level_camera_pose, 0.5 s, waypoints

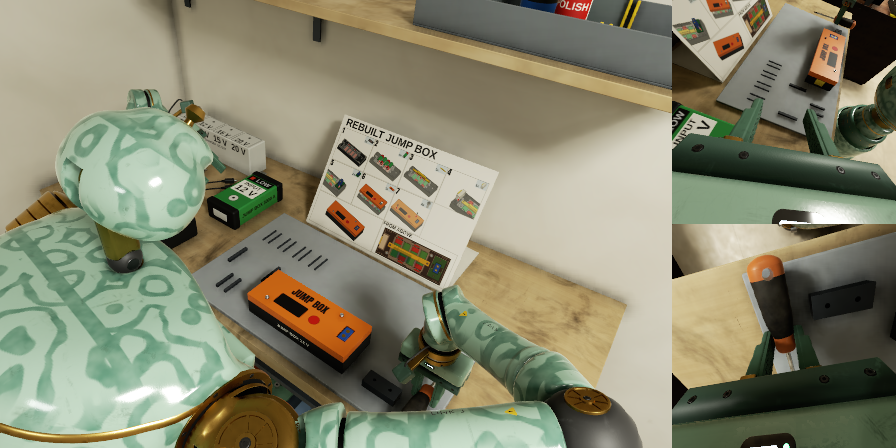R 199 756 495, 0 100 -1, -80 0 61, 26. L -255 602 950, 73 58 -36, -44 0 -90, 54. Base. Camera 804, 3 61 79, 100 -5 0
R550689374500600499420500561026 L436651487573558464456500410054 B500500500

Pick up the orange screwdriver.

R544662378487599508432485572017 L436651487573559464456500410054 B501500500
